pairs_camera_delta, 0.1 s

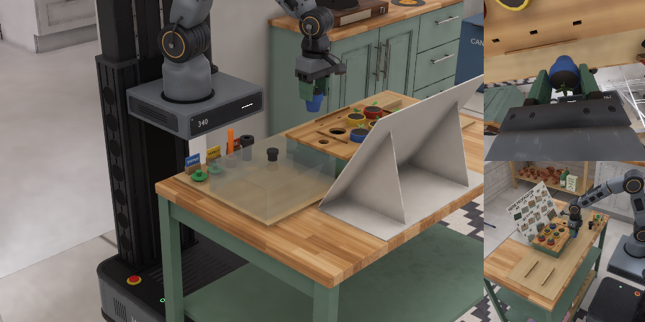R 189 -180 1959, 0 90 44, -73 31 -62, 48. Camera 833, -1 -90 -43

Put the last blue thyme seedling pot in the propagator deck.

position x=+24 y=+14 z=-43 rotation rx=-0.2 ry=+0.0 rz=+0.0 grip=-9
